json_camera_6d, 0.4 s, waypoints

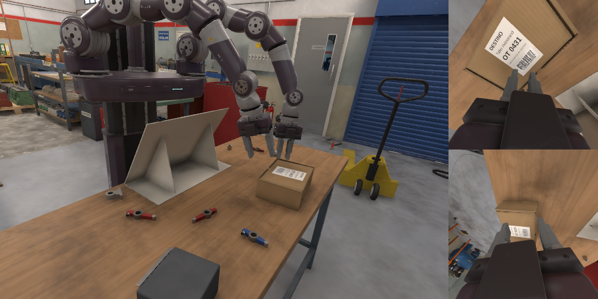R 119 10 762, 26 89 38, -89 8 45, 60. L 228 24 916, -11 96 27, -99 -10 -6, 24. Base. Camera 463, 7 -93 -36
{"right": {"position": [0.119, 0.010, 0.762], "rotation": [-0.370, 0.453, -0.811, -0.891, 0.076, 0.449], "gripper": 0.060}, "left": {"position": [0.228, 0.024, 0.916], "rotation": [0.026, 0.274, -0.961, -0.993, -0.101, -0.056], "gripper": 0.024}, "base": [0.000, 0.000, 0.000]}

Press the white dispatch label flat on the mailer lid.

{"right": {"position": [0.118, 0.009, 0.762], "rotation": [-0.370, 0.453, -0.811, -0.890, 0.077, 0.449], "gripper": 0.060}, "left": {"position": [0.272, -0.046, 0.956], "rotation": [0.027, 0.274, -0.961, -0.992, -0.109, -0.059], "gripper": 0.060}, "base": [0.000, 0.000, 0.000]}
